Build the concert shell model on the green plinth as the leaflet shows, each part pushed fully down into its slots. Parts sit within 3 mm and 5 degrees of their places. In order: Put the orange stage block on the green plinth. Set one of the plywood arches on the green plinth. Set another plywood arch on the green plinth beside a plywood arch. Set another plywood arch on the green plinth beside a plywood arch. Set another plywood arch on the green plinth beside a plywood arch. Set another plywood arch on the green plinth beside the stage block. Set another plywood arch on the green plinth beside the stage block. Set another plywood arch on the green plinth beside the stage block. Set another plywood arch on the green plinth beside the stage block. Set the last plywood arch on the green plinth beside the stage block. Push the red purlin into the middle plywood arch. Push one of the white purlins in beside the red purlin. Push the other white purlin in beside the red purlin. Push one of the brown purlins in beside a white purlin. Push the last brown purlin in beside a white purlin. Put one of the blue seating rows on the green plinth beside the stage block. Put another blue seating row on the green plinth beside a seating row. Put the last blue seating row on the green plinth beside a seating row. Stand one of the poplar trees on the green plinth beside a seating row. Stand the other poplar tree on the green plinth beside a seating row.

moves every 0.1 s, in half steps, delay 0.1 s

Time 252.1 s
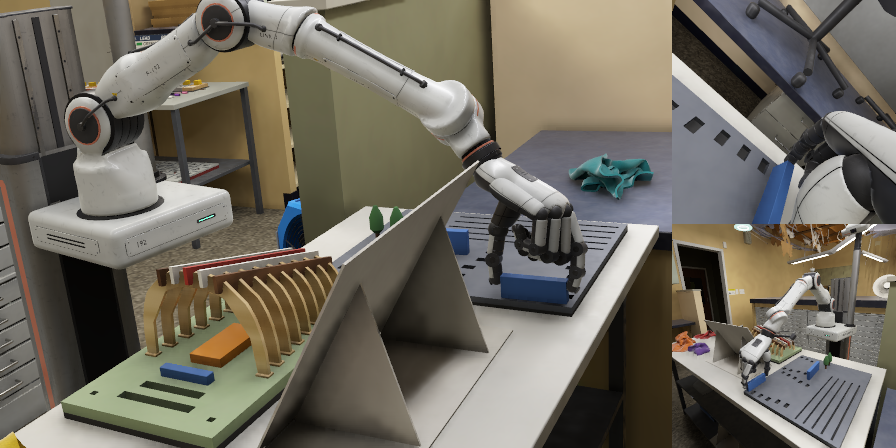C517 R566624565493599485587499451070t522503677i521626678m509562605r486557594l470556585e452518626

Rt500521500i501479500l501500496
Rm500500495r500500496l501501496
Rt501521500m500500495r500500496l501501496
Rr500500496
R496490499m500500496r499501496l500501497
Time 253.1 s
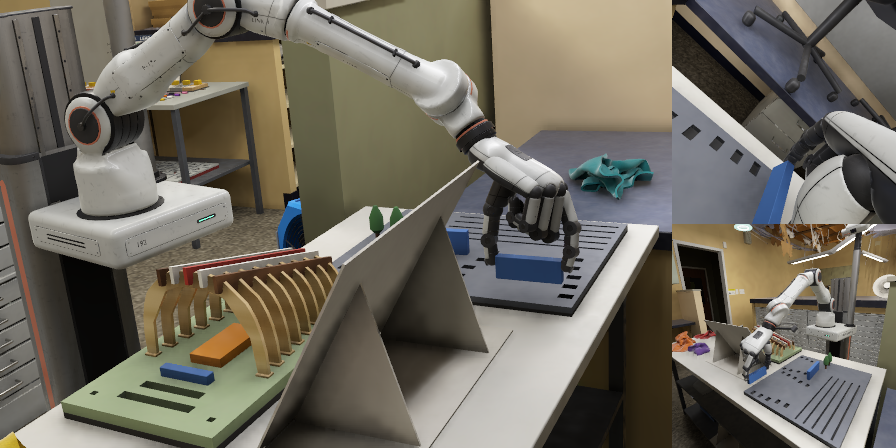C517 R562611568494599485587498451068t522504677i521625678m509562591r486558581l469558574e447509629

R438416544m500502498r500502499l500501499
R433420546503500501500
R428426544504500501500
R423430543r499502499
R418434538
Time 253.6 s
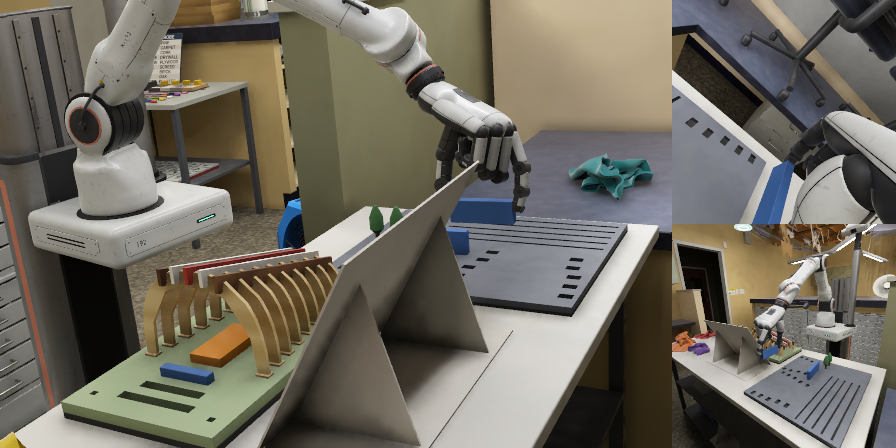C517 R544590580497599486587496451069t522504677i521625678m509564589r486560580l469559573e427487638

R412438532505502503500
R404448520
R397458505
R393470487504500501500
R394480470
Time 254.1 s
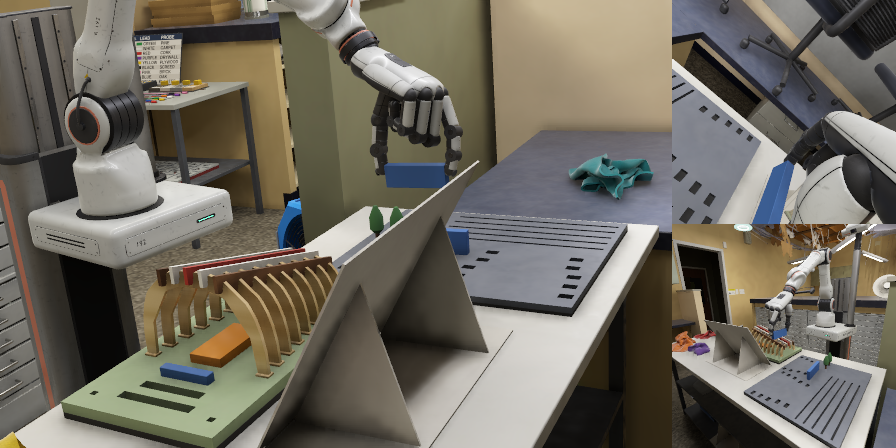C517 R518577584498599488587496450069t522504677i521625678m509564589r485561579l469560573e403475647

R395490453
R402496443503500501500
R408500433504500501500
R414502426
R419500423503502501500
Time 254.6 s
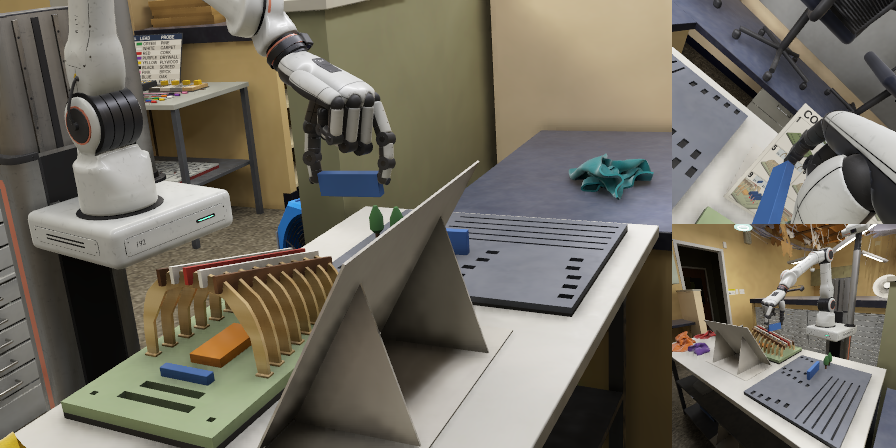C517 R492576569499599490587496450069t522504677i521625678m509564589r485561579l469560573e391473650

R422498418
R424496417500500500500
R426496416500500500500
R425496415500500500500
R426498416502502499500
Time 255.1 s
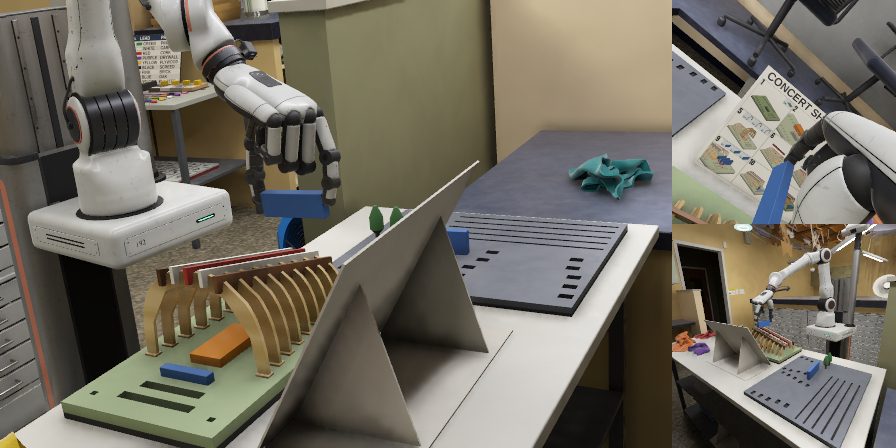C517 R472576546500600492587496450069t522504677i521625678m509564589r485561579l469560573e390473644

R426498416
R424500419500500500500
R421504422500500500500
R417510428
R414522435499502498500
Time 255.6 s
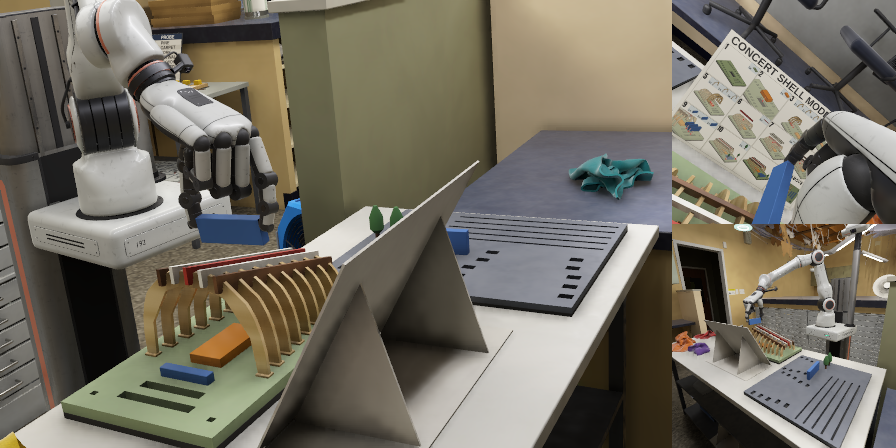C517 R450577524501600493586496450069t522504677i521625678m509564589r485561579l469560573e389476632

R417538444501502497500
R425558454
R437580467500500500500
R454594481500500500500
R469600489500502500500
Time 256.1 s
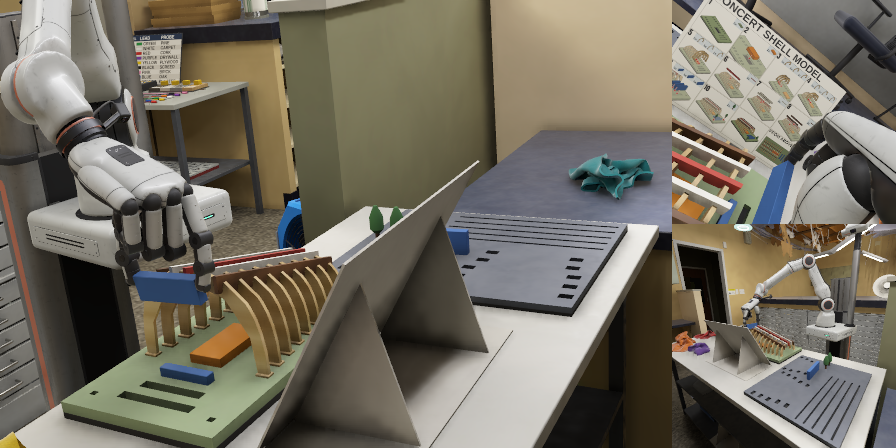C517 R431595513503600495586495450069t522504677i521625678m509564589r485561579l469560573e387482617

R479602494
R489592499500500500500
R495574504
R499550503
R501522502497502499500
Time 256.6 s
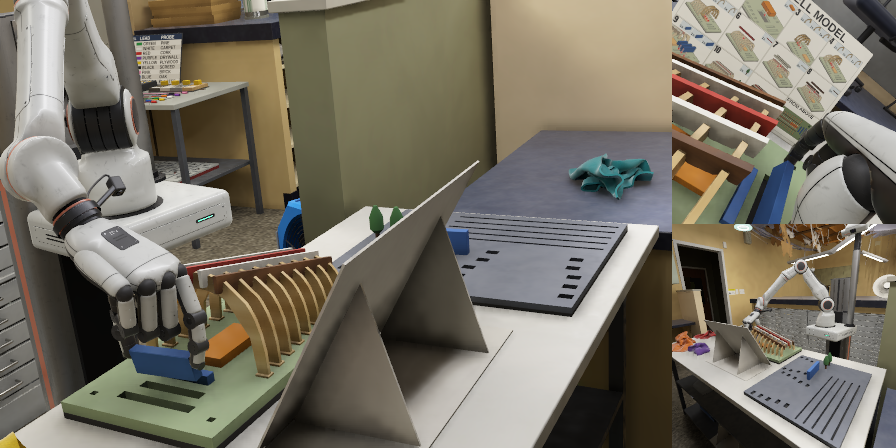C517 R428618511503600496586495449069t522504677i521625678m509564589r485561579l469560573e387489605

R501506504
hold
hold
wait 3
R501498504
hold
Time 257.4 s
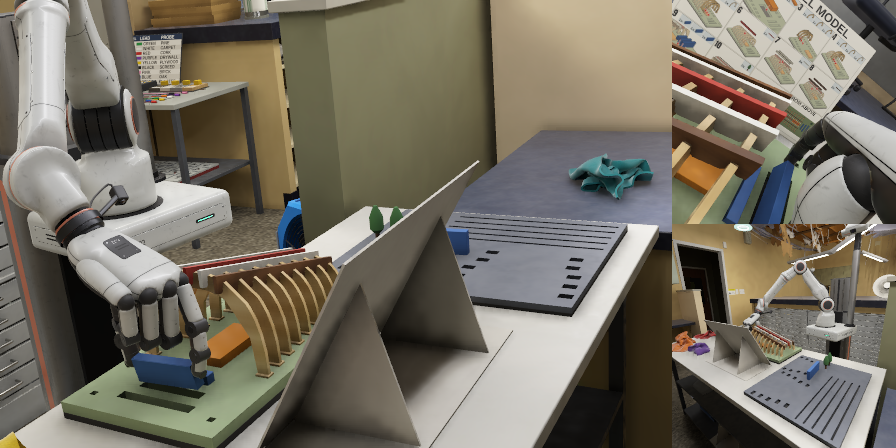C517 R428619512504600495586494449069t522504677i521625678m509564589r485561579l469560573e387489605

R501498504
hold
hold
hold
R500504500
R500508500502500499500
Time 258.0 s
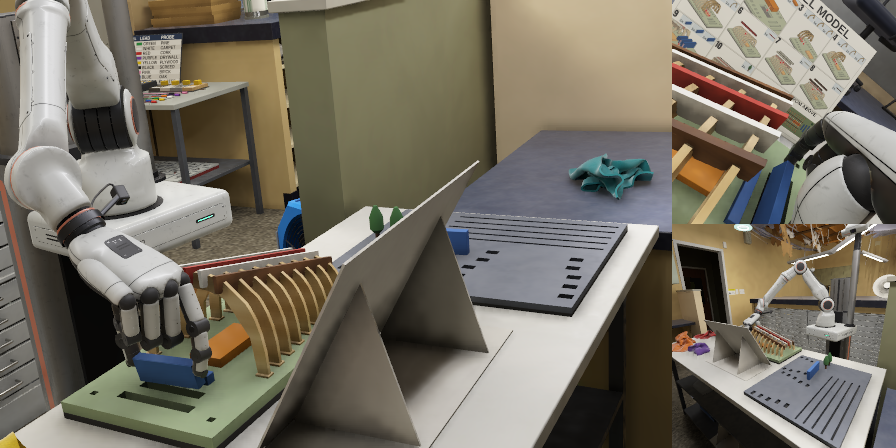C517 R429619512504600495586494449069t522504677i521625678m509564589r485561579l469560573e387490605

R501508502
R499504503
R497502503
R495500504
R499502503501500504500
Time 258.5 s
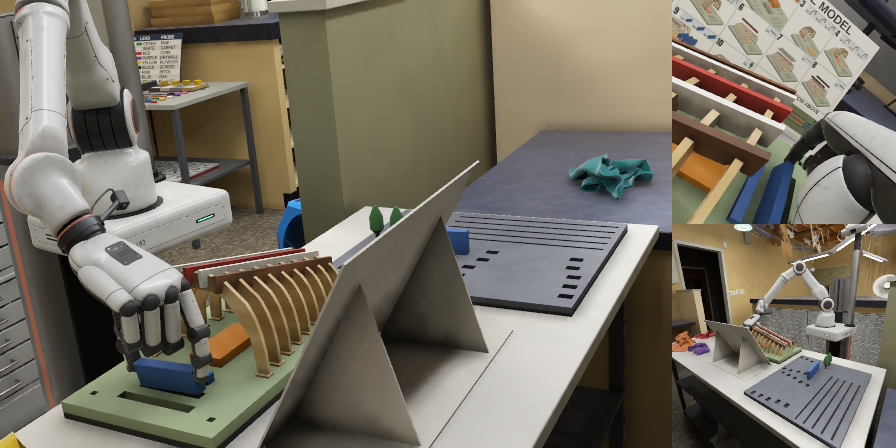C517 R428621512504600496586495449069t522504677i521625678m509564589r485561579l469560573e387490604

R502504499505500509500
R503502497
R501500496501500504500
R499500498499500503500
R501502502496500501500
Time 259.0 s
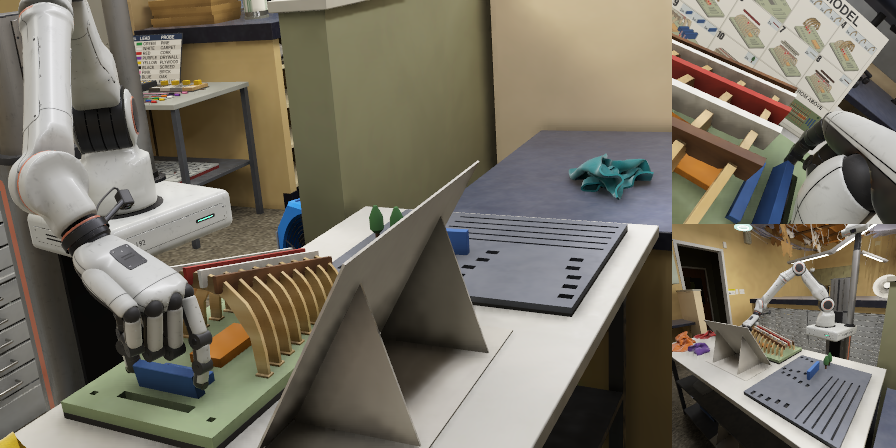C517 R429622511499600499586500449069t522504677i521625678m509564589r485561579l469560573e388491603

R502504506490500503500
R503506510485500507500
R506508511486500509500
R505508509490500507500
R502508506493500504500
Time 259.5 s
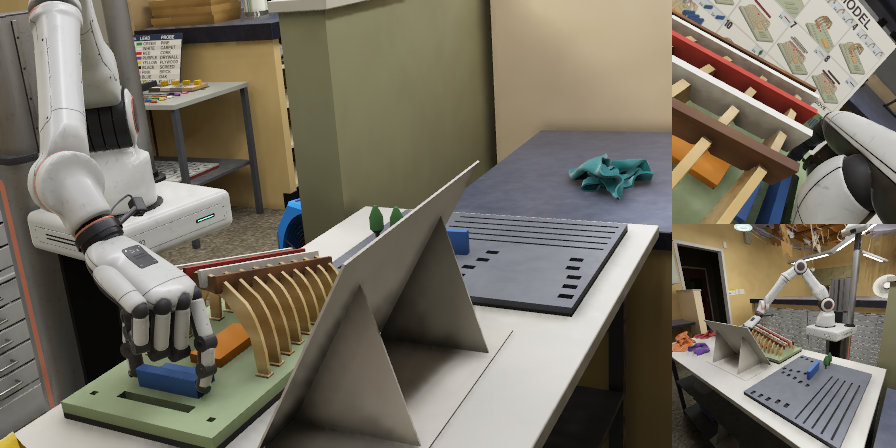C517 R429624512494599489586500449069t522504677i521625678m509564589r485561579l469560573e390489606

R499510504492500502500
R499508504
hold
hold
R501498502
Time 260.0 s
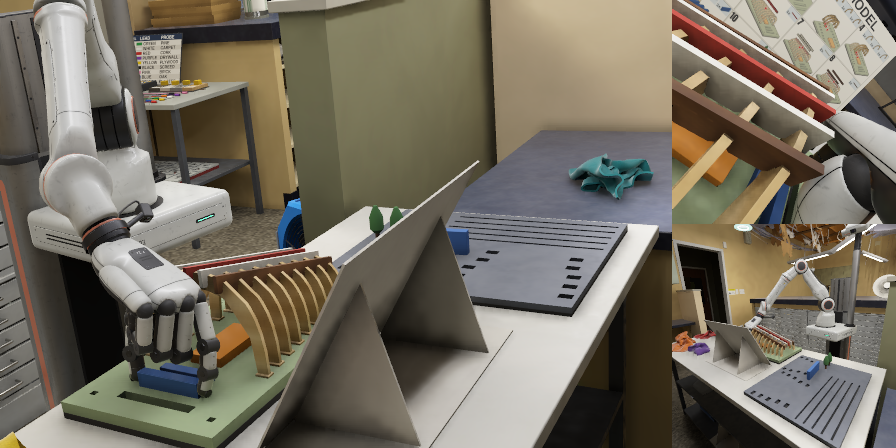C517 R429626512492599486586499449069t522504677i521625678m509564589r485561579l469560573e390489606

hold
hold
R498498501
R498500501t500517500i501484500
Rt500506500i501494500
R499502503t500499500i500501500
